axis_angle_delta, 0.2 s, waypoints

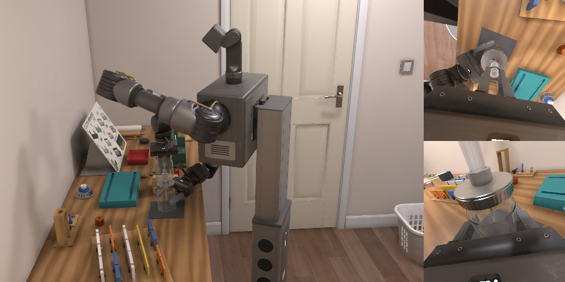R 336 59 57, 41 88 -24, 91 -42 0, 79. L 333 53 190, 0 0 -100, 89 46 0, 18. Base. Camera -464 1656 1016, 32 -87 -37, -94 -34 -1

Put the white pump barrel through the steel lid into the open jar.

right position: 0.0 0.1 0.0; rotation: -0.95 0.27 -0.15 0.4; gripper: 7.1
left position: 0.0 0.0 -0.8; rotation: 0.00 0.00 1.00 18.3; gripper: 1.4
base: 0.0 0.0 0.0
